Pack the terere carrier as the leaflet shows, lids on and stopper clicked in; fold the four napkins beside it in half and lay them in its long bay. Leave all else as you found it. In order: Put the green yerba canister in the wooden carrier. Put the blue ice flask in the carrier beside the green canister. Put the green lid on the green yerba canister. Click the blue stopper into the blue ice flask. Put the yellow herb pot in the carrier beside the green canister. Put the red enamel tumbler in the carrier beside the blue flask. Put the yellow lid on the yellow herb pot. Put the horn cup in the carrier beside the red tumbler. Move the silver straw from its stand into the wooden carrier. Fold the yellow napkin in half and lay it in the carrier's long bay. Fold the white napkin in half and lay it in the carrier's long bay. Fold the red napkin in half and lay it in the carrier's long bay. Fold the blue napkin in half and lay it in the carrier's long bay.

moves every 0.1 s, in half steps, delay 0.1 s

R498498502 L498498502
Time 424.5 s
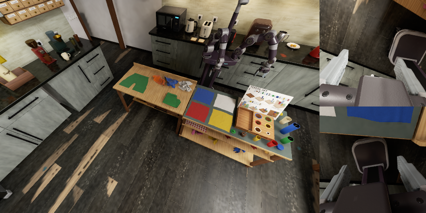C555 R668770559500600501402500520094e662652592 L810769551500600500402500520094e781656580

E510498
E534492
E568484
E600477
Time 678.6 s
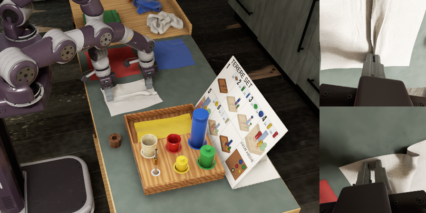C543 R491789589507600501526499403013e446693549 L450787565517597484526480406002e431662575

R493504509
L498498501
hold
hold
R498492499
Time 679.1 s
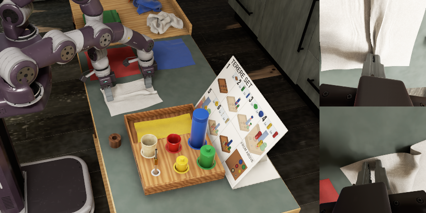C543 R491789591506600501526499403013e446694549 L450787565518597484526479406002e431662575

R499480498
R502464494 L498498499502500501500
R504456487 L499498498504500501500
R509456474 L499498498504500501500
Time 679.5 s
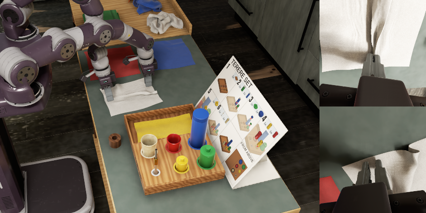C543 R491786590507600502526500403013e446689549 L450787565518597484526480406002e431662575

R516462459 L499498498504502501500
R518470449 L498498499504500501500
R519478445 L498500499504500501500
R520488441 L498500499506500502500
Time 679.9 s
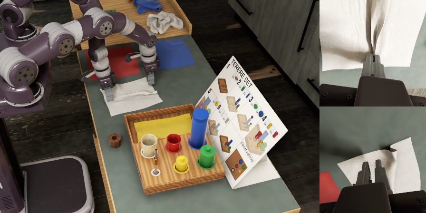C543 R494778583507600502526500403013e448679545 L450787565517598487526483405002e430662573

R521502439 L498498499508500502500
R519512439 L498498499508500502500
R517518447 L501498498508500502500
R510530463 L498500499508500502500
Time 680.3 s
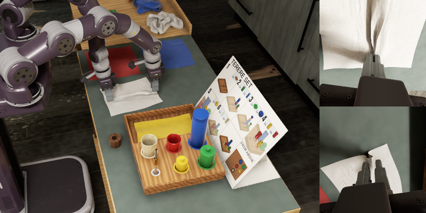C543 R499778570506600502526500403013e452675539 L450787565515598491526488404002e429662571

R505538483 L498500499508500500500
R502536492 L498498499508500502500
R499530498e504520501 L497498497508500502500e457514498
R498522499501500498500e503510503 L497498497508500502500e459516499
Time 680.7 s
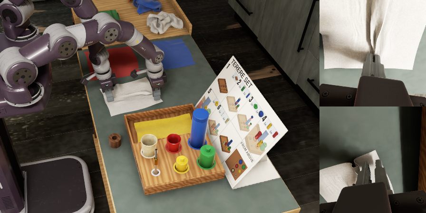C543 R500785565506600502526500403013e455680537 L450787565514599497526493404002e424663570

R496518499 L496498499508500502500
R501508496 L498498501506500502500
R502506492 L498500501504500501500
R502504486 L500498500
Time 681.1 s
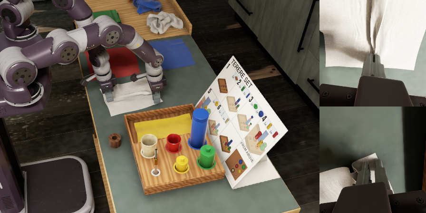C543 R500789565507600502526500403013e456682537 L450787565512599502526499403002e417666569

R502504478
R503504474
R502504471
R502504471
